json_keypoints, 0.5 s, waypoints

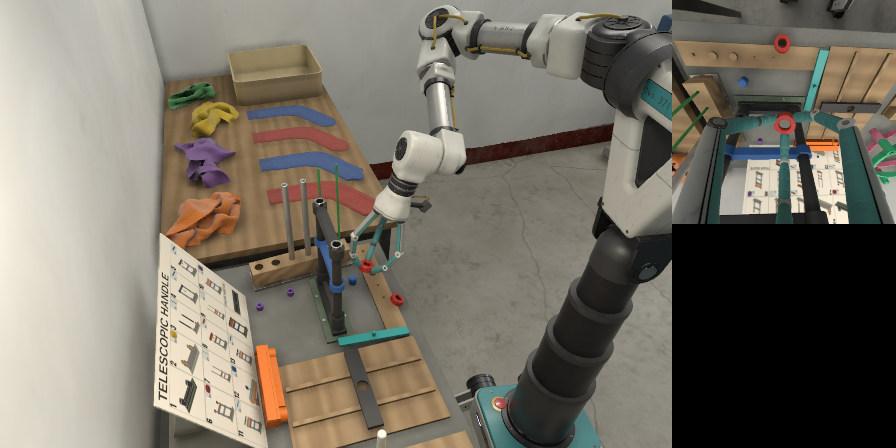R 477 -163 174, 34 10 -94, 28 94 20, 28, tips 0 -19 198, 19 11 199, -17 11 199. Base. Camera 610 594 951, -6 -76 -65, -100 10 -2
{"arm": {"points": [437.1, -174.9, 286.3, 470.7, -185.0, 169.1, 484.1, -140.2, 178.8], "thumb": [0.0, -19.2, 198.4], "index": [18.9, 10.7, 199.2], "middle": [-16.8, 10.8, 198.6]}, "base": [0.0, 0.0, 0.000]}

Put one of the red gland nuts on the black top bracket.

{"arm": {"points": [414.8, -117.2, 372.8, 439.3, -121.6, 254.3, 439.4, -88.7, 257.7], "thumb": [0.0, -7.9, 195.3], "index": [2.2, 0.4, 193.7], "middle": [-1.6, 2.3, 193.6]}, "base": [-0.1, 0.1, 0.000]}
